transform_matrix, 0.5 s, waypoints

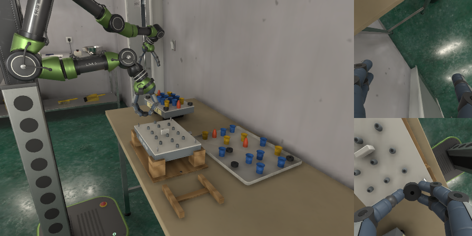R 322 -264 167, -3 1 -100, -88 47 3, 19, tips 0 -21 145, 12 17 147, -12 13 146. L 647 450 242, 0 0 -100, -77 64 0, 126, tips 0 75 145, 12 -74 147, -12 -74 147. Base. Camera -23 -1156 535, 45 80 -38, 87 -49 1
right matrix: -0.467 -0.884 -0.033 0.322 -0.884 0.467 0.009 -0.264 0.008 0.034 -0.999 0.167; gripper: 0.019; thumb: 0.000 -0.021 0.145; index: 0.012 0.017 0.147; middle: -0.012 0.013 0.146
left matrix: -0.642 -0.767 -0.003 0.647 -0.767 0.642 0.004 0.450 -0.002 0.005 -1.000 0.242; gripper: 0.126; thumb: 0.000 0.075 0.145; index: 0.012 -0.074 0.147; middle: -0.012 -0.074 0.147
base: 0.000 0.000 0.000

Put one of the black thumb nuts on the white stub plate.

right matrix: -0.334 -0.942 -0.032 0.299 -0.943 0.334 0.010 -0.247 0.001 0.033 -0.999 0.167; gripper: 0.004; thumb: 0.000 -0.010 0.141; index: 0.012 0.006 0.143; middle: -0.012 0.005 0.143
left matrix: -0.642 -0.767 -0.003 0.648 -0.767 0.642 0.005 0.449 -0.002 0.006 -1.000 0.241
